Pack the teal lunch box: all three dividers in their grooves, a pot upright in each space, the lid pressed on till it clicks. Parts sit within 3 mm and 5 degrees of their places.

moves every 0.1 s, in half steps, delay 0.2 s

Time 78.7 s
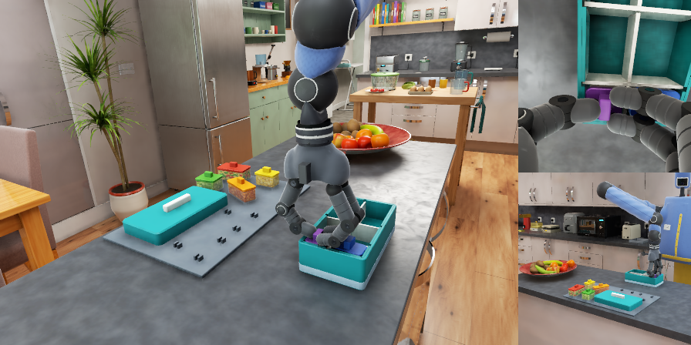C520 R524578379503600497585496447007t500484657i515514660m485514660e583443458

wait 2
Rm500501500
Ri500501500
hold
Rm500501501
R501494498t500496501i500505501m500504501
R501482496m500505501
R500466498i500506501
R497452503500502502500t500499500i500502500
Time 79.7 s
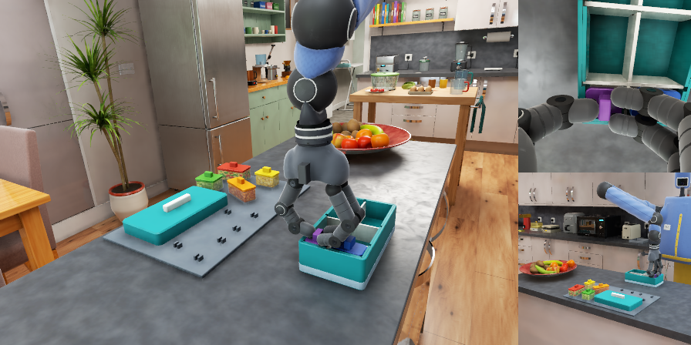C520 R524578379503600497585496447010t500483657i515515659m485515659e583443458

R485448522500512500500e527470508
R467452551500524500500t500500501e530476513
R448462579500534500500i500499501m500499500
R434472599502544501500
R429478611502550501500
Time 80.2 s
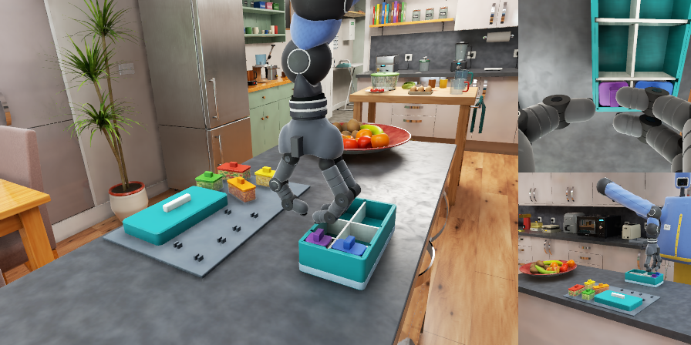C520 R521567385502600497580496440019t500479658i515520659m485520660e588437460

R427482613502550501500e512512516
R427488613502550501500e502514510
R425492613502550501500e496520507
R426496615504552501500e486528503
R428498615504552501500e479530497
